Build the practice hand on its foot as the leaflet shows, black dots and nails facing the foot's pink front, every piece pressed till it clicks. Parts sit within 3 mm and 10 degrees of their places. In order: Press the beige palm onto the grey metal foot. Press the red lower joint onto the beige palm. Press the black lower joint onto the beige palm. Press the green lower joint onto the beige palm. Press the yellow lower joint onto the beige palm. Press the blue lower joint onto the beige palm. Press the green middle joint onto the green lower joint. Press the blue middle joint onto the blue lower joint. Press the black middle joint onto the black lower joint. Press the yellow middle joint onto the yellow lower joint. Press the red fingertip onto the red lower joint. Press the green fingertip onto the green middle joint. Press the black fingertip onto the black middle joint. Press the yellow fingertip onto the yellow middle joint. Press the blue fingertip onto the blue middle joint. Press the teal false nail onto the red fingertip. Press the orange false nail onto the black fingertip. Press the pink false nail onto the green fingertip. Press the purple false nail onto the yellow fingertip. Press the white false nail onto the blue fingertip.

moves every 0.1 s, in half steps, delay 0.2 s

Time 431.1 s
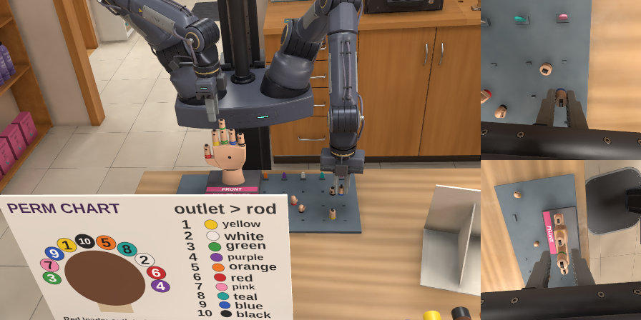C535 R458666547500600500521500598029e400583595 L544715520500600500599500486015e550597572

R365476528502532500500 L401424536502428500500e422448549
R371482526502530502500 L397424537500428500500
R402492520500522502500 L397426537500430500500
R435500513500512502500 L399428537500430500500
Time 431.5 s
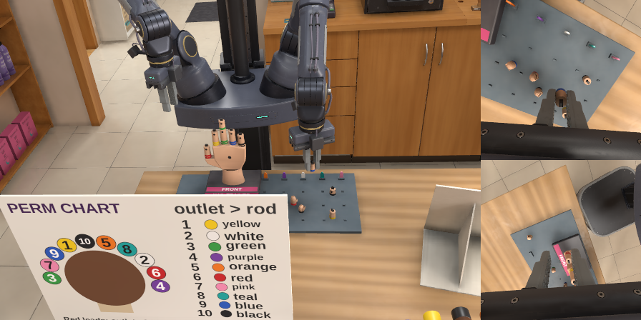C535 R429660553501600500544500590029e398576620 L523698527500600499592500538015e533584583

R469502508 L397426537500428502500
R491500504500502500500 L397428537500430502500
L397430537500432500500
L396430540500430500500
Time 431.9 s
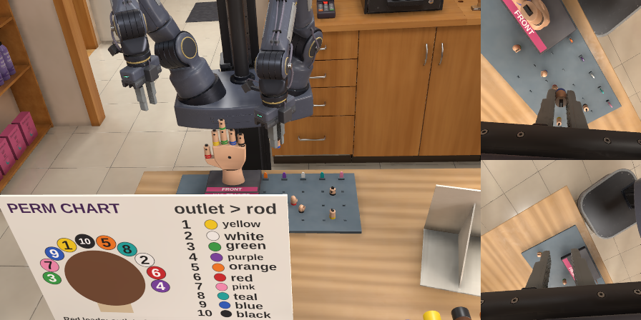C535 R420660554501600500549500587029e399575625 L501682535500600500561500579015e521578596

L402436538500432500500
L411446532500440500500
L441476522500464500500
R502500502 L470504512
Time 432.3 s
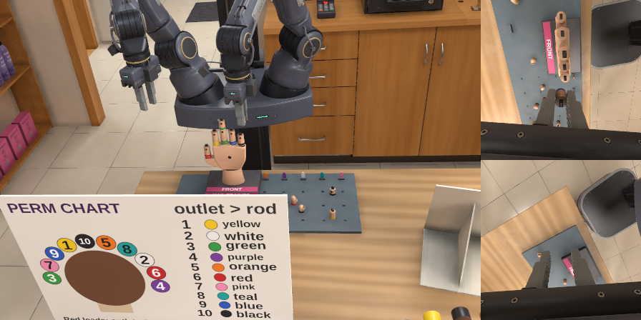C535 R420660554501600500549500587029e399575625 L479669543501600500516500599015e510576606

L493512506500498502500
L500504502
hold
hold
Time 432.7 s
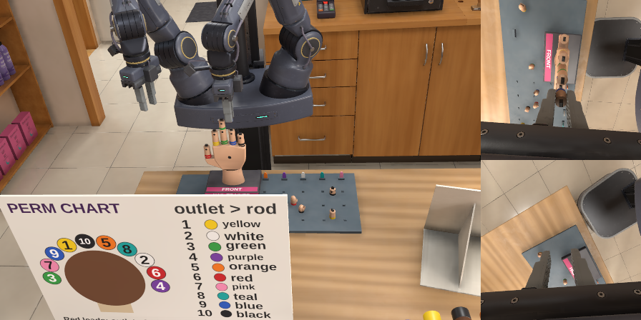C535 R420661554501600500549500587029e399575625 L475669544500600500510500599015e508576607

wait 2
R505498503
L505500503
hold
R502498502
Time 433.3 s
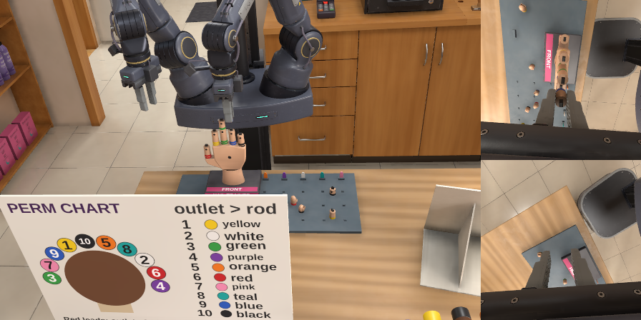C535 R420661554501600500549500587029e399575625 L475669544500600500510500599015e508576607

hold
hold
L502512502
L502524502
L500524502
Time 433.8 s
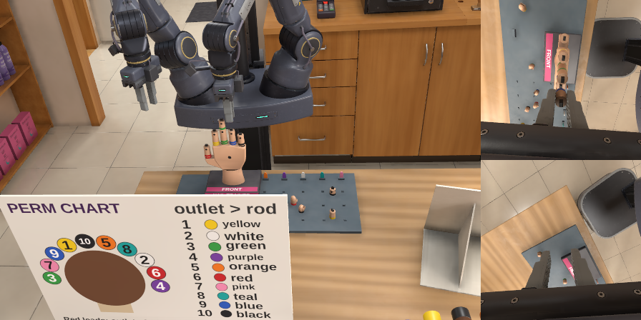C535 R420661554501600500549500587029e399575625 L476671544500600500510500599015e508576607

L500516502
L502514502
L502514502
L502514502
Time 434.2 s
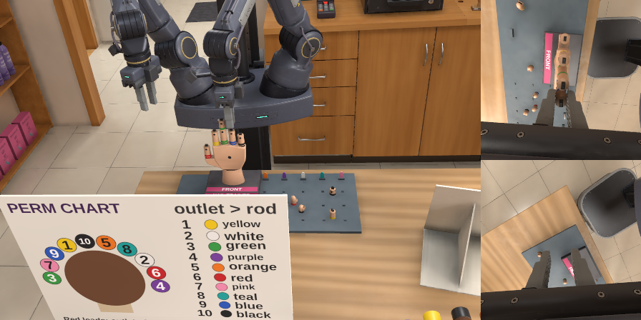C535 R420661554501600500549500587029e399575625 L476675544500600500510500599015e506577605

L502518502
L503522504
L503524504
L503520504
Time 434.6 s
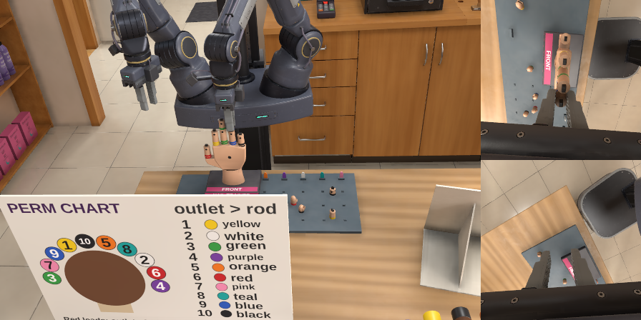C535 R420661554501600500549500587029e399575625 L476677544500600500510500599015e505578604

L503518504
L503506504
L503496504
L502494502
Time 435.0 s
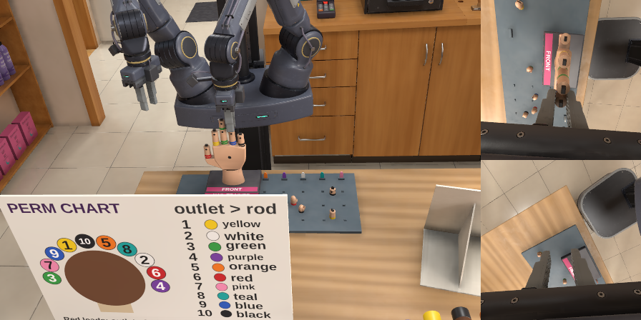C535 R420661554501600500549500587029e399575625 L476677544500600500510500599015e506578604

hold
hold
hold
L502494502500500500514
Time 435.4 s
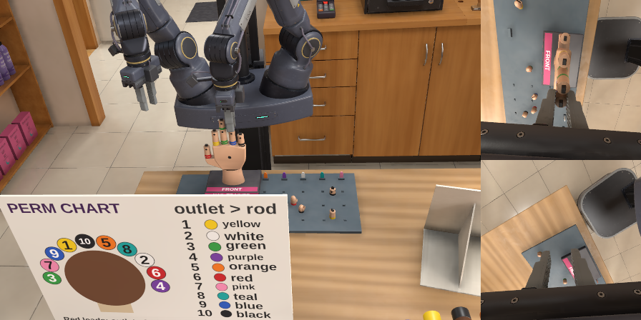C535 R420661554501600500549500587029e399575625 L476677544500600500510500599015e506578604

hold
hold
hold
L501498504
hold
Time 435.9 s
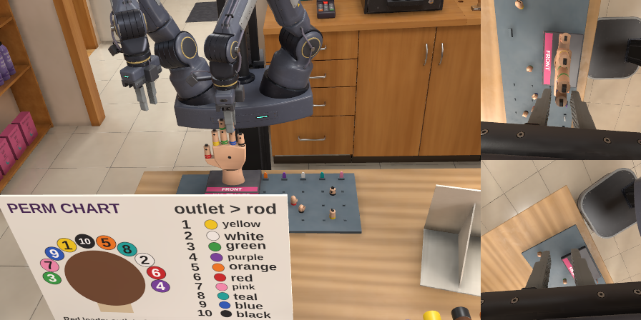C535 R420660554501600500549500587029e399575625 L476676544500600500510500599029e506578604

R504498499 L503496504
R513500483 L503476504
R529504463 L510456500500504500500
R565516450 L546448487500520500500
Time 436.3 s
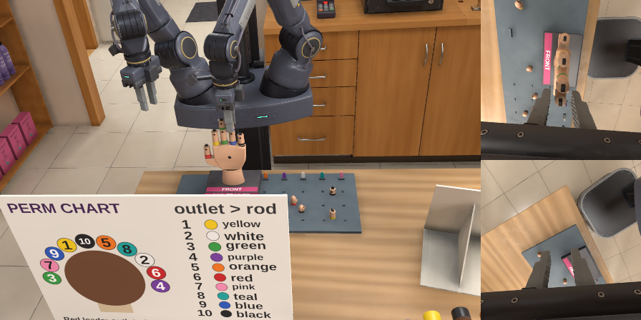C535 R421661553500600500549500587029e398576623 L476675544500600500510500599029e506577605

R601530445e481538386 L590454471500540500500
R620538449 L617478464500550500500
R624542456498502500500 L627502464500552500500
R625544462 L629518464500552500500
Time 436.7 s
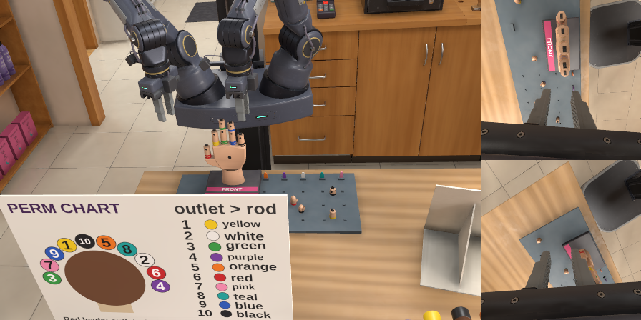C535 R440666541500600501549499587029e395583600 L492666539500600500535500594029e519574605

R626546466 L629526464500550500500
R628548468 L631532461500550500500
R627550470 L627536464500548500500
R627550472500502500500e592554420 L627538464500546498500
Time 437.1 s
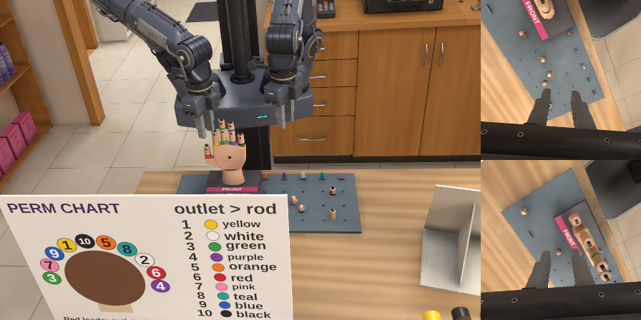C535 R467677533500600500550500587029e408592578 L519671530500600500567500574029e532575598

R624550477e594556432 L623538465500546498500
R624552479e603558444 L623540463500546500500
R625552481e607560456 L621544463500546500500
R625554483498502498500e612566467 L623546463498546500500
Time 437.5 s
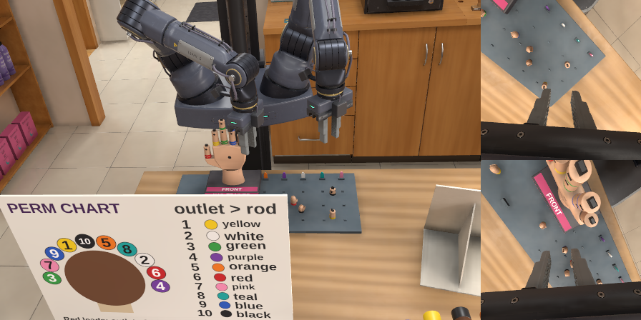C535 R494688527499600501551500586029e430603563 L547680522500600501588500547029e543581589

R624558485e614570479 L623546463498546500500
R620558490e614576489 L618548466500544498500
R619560494 L610548468500542498500
R613564504 L581540475498528500500
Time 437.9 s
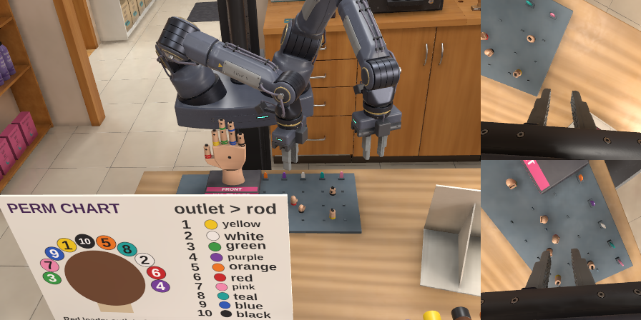C535 R522701524499600501551500586029e455619558 L574691513500600501599500515029e556592578

R603568516 L552530485498514500500
R568556521 L521514494
R533544520
R508522509 L496496501
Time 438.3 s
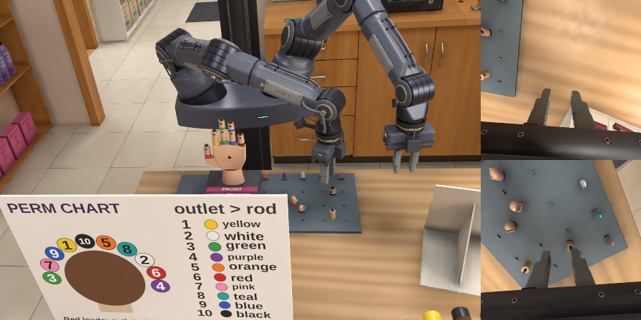C535 R543715527499600500551500586029e476635562 L587698509499600500600501501029e563601573

L496496503500500498500
hold
hold
hold
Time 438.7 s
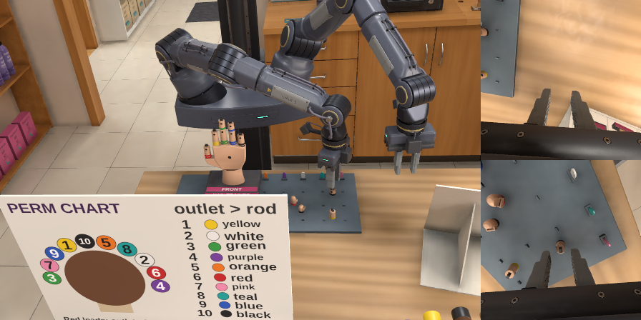C535 R544718528500600500551500586029e477637562 L587698509500600500600500501029e562600573

hold
L496498501
R494496501 L494496501
hold
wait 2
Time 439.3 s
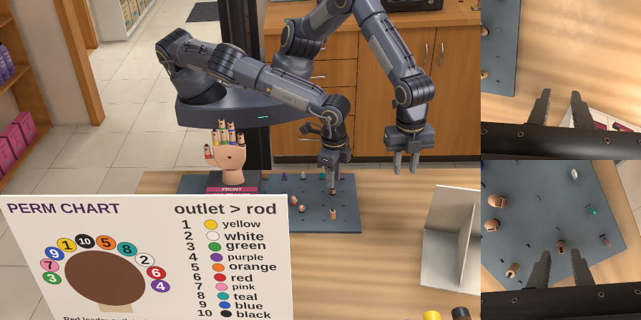C535 R544718528500600500551500586029e477636562 L586698509500600500600500501029e562600573

R499510504500498500500
R499524504500494500500
R498530502
R498528500
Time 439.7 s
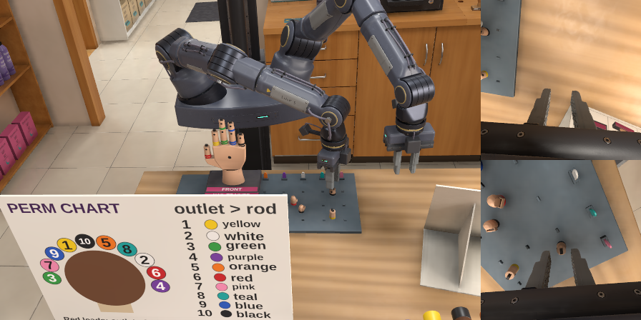C535 R544720528500600500549500587029e477638562 L586698509500600500600500501029e562600573

R496522503
R496518503
hold
hold
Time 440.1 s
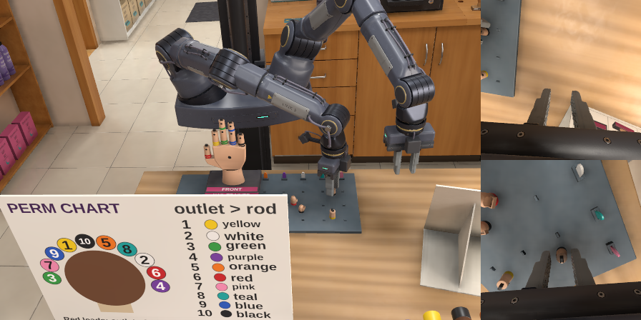C535 R544726528500600500549500587029e478641562 L586698509500600500600500501029e562600573

hold
R498498502
hold
hold
R498498502500500500471
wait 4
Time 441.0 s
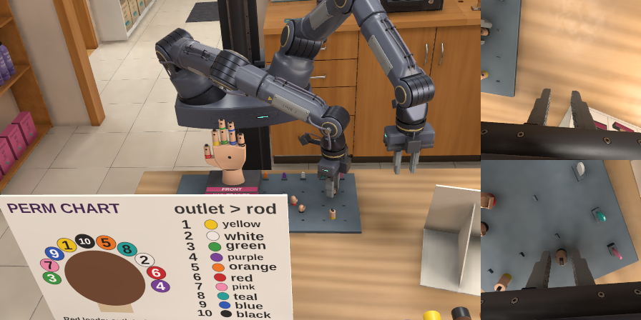C535 R544726528500600500549500587025e478641562 L586698509500600500600500501029e562600573

hold
R498490502
R498476502
R487454505500496498500 L488498500500498500500
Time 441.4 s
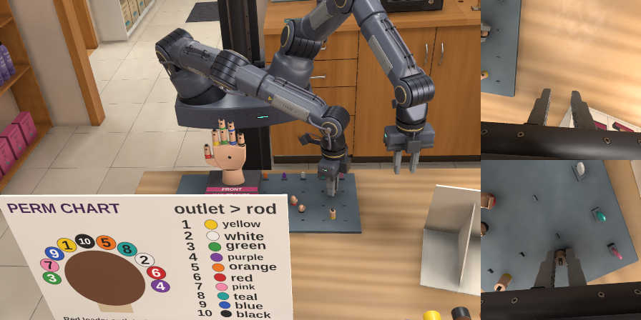C535 R544726528500600500549500587015e478641562 L586698509500600500600500501029e562600573

R466432511500492500500e454446485 L471498498500492500500
R438414517500486500500e429422482 L440506494500484500500
R413410522500482500500e407408486 L404520491500476500500
R397410527502480500500e395406495 L381534487500472500500
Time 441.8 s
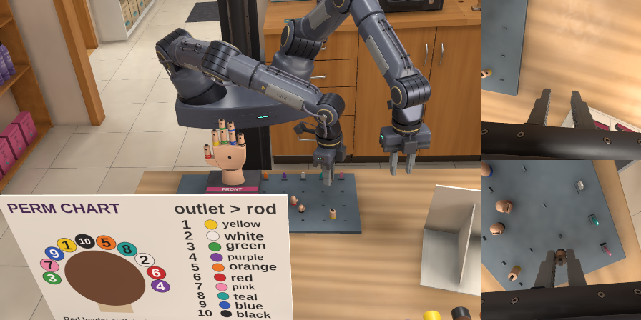C535 R537713530500600499544500590015e468628560 L580698508500600500600500508029e559599573

R391412528502480502500e393416503 L373542487500470498500
R392414530502480502500e395426513 L375546487500472498500
R390414531500480502500e393430526 L379550486498472500500
R390416531500480502500 L406546490498478500500
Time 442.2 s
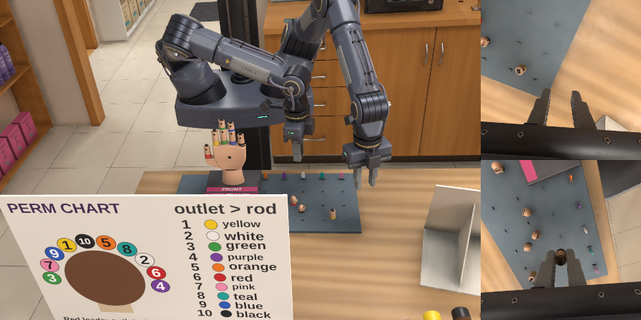C535 R515694535501600500530500595015e445609561 L554707505500600501596499529029e545601567

R389416529502480502500 L444540497
R395424527502482502500 L478528500
R401432526500484502500 L492514500
R425458521500488500500
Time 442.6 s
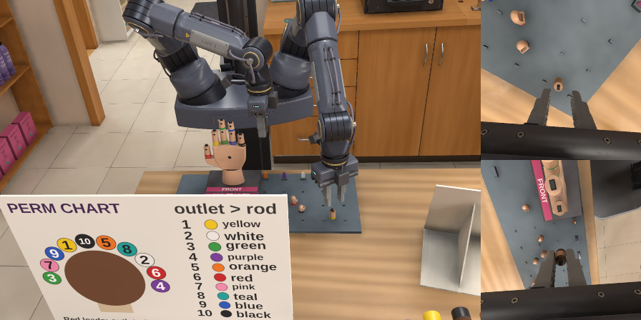C535 R492677541500600500516500599015e423595570 L540716504501600500592500538029e536606563

R460492512502494500500 L500496502500498500500
R485510505 L500498502
hold
hold
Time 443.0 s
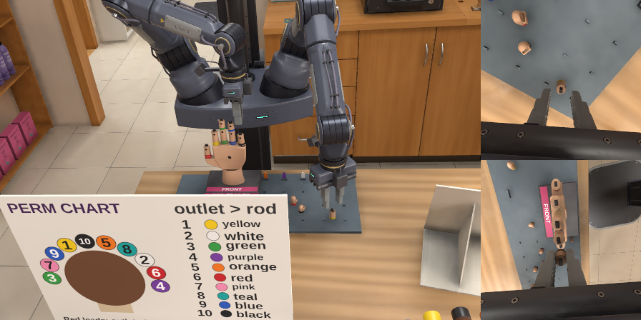C535 R481673544500600500510500599015e414591577 L540717503500600500592500539029e536606562

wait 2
R500500502
R502500502 L502498502
hold
R500500502
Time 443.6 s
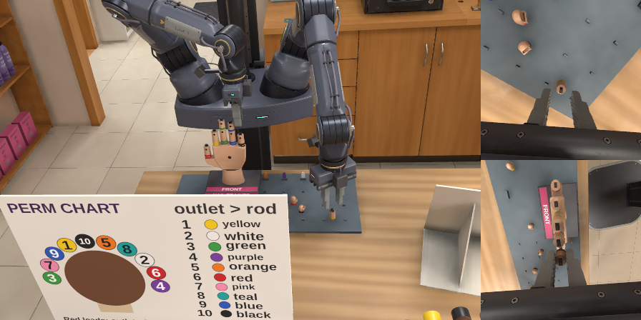C535 R481673544500600500510500599015e414591576 L540717503500600500592500539029e536606562

hold
hold
R498512502 L498514502500498500500
R498524502e499512486 L498528502500496500500
R498524502e499514484 L498534502
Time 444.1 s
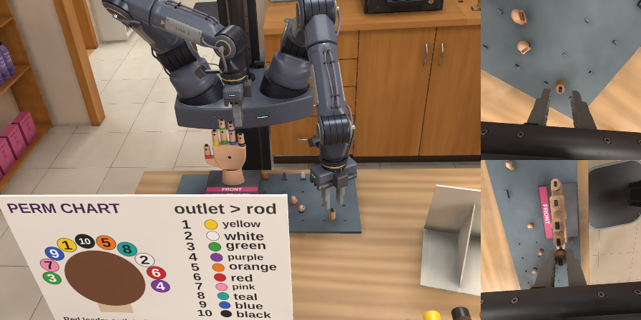C535 R482673544500600500510500599015e414592576 L540717503500600500592500539029e536607562

R498518502 L498532500
R500514502 L500528502
R500512502 L500520502
R498514502 L500510502498500500500
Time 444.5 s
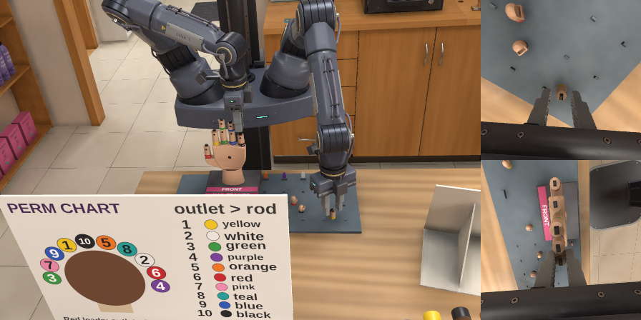C535 R481679544500600500510500599015e414594574 L540724503500600500591500540029e536611559

R498518502
R498522502
R498524502
hold
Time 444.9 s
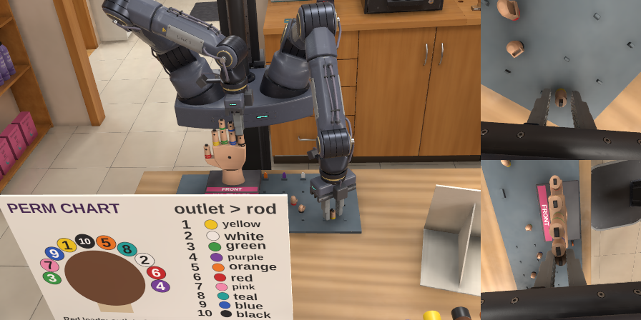C535 R482681544501600500510500599015e414594573 L540726504500600500591500540029e536612559

R497516505
R499506504
R499494504
R498492502
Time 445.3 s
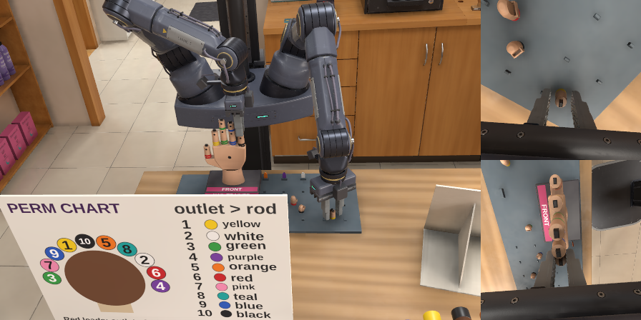C535 R482681544501600499510500599015e414594573 L540727503500600500591500540029e536612559

hold
hold
hold
R501494504500500500514 L498498502500500500471
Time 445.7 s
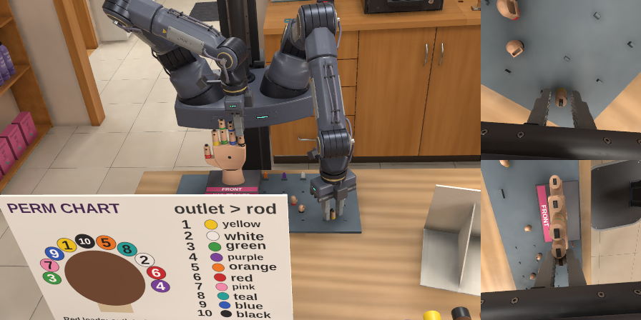C535 R482681544500600500510500599015e414594573 L540726503500600500591500540029e536612559

hold
hold
R498494502
hold
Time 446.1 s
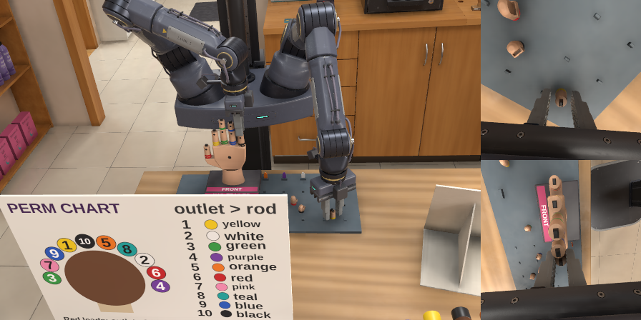C535 R482681544500600500510500599015e414594573 L540726503500600500591500540022e536612559

hold
R500498502 L500494502
R500480502 L500474502
R496456501 L496448503500502500500
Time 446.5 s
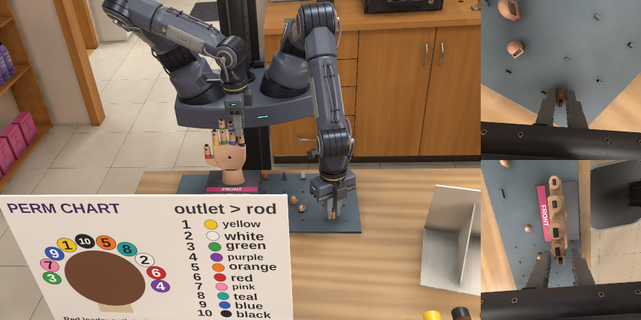C535 R481680544500600500510500599029e414594573 L540726503500600500591500540015e536611559

R482426500498502500500 L478416513500518500500
R460406496500508500500 L456392523500536500500
R420424488500514500500 L431392534500552500500
R383454479500518500500e436482558 L417402541502562500500
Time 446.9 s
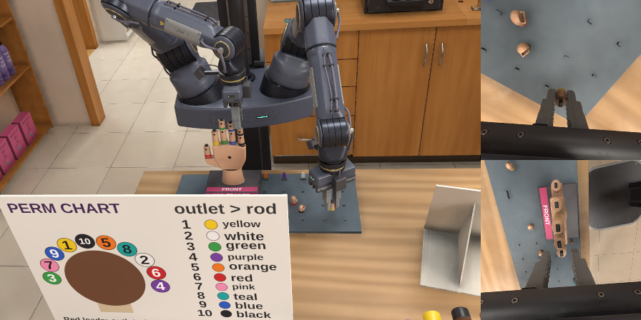C535 R479669543500600500512500599029e411589580 L537713505500600499595500532015e535600566

R365476477500520502500 L407412545502566500500
R365484477500520502500 L403418546502566500500
R363490477500520500500 L400420551500570500500e479460549
R365492478500518500500 L401426553500570500500
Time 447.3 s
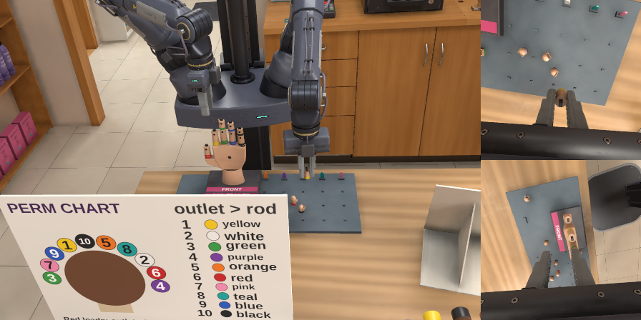C535 R454659538500600500525500597029e398585594 L519692514500600500599500486015e532588578

R363496477500520502500 L397428554502572502500
R369500476500518502500 L398434551502570500500
R370504475500518500500 L399436553500572500500
R377506478500518500500e473512508 L397440556500574500500
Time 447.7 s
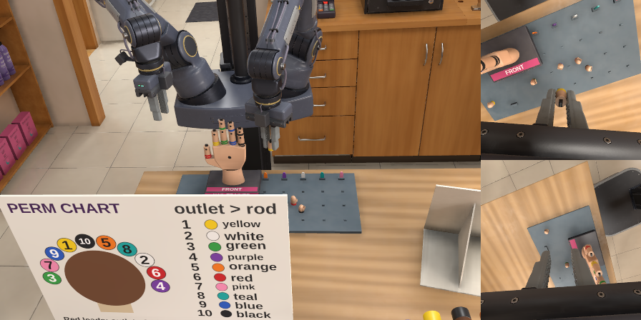C535 R425658533500600500539500592029e392584603 L497676525500600500578500438015e529581587

R407510486498512502500e478514500 L395446558500576502500
R443512491498506502500 L400456559500578502500
R477506497 L412480561500582500500
R494500501 L432508557500576500500
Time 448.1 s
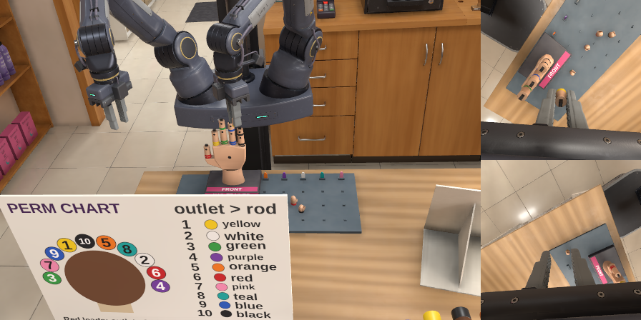C535 R402660529501600500548500588029e387586605 L474664536500600500533500406015e524580591

L471532537502544502500
L501542516500516502500
L513530502
hold
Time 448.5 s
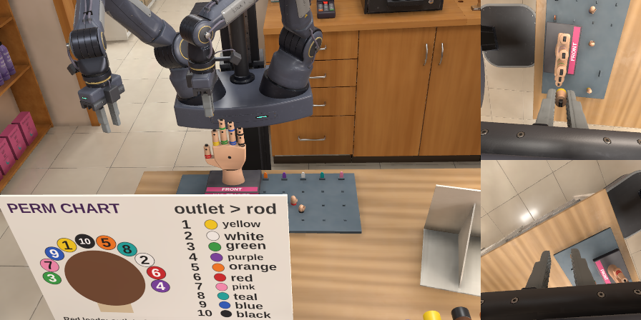C535 R400660529500600500549500587029e387586605 L462667546500600500490500401015e522581590

hold
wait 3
R504498501
L504500501
hold
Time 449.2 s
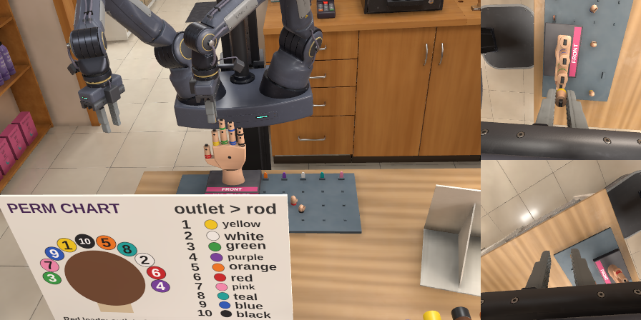C535 R400660529500600500549500587029e387586605 L464670546500600500490500401015e522581589

hold
hold
L503512504
L503524504
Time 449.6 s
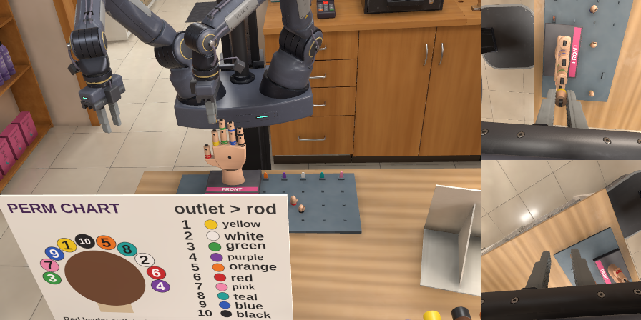C535 R400660528500600500549500587029e387586605 L464670545500600500490500401015e522581589

L502524502
L502518502500500500500
L504514501
L502514502
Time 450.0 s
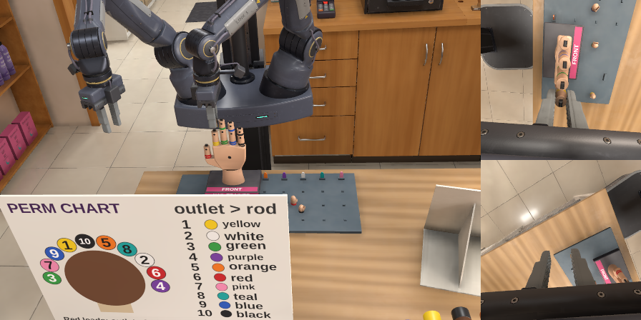C535 R400660528500600500549500587029e387586605 L464675546500600500490500401015e521582588

L502514502
L502518502
L505522503
L505524503
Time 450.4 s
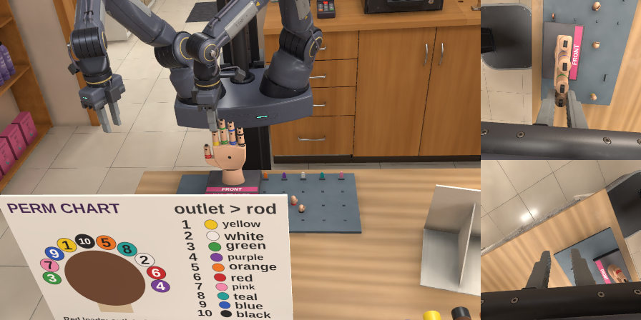C535 R400660529500600500549500587029e387586605 L464677545499600500490500401015e520582587

L504520501
L504518501
L505506503
L505496503
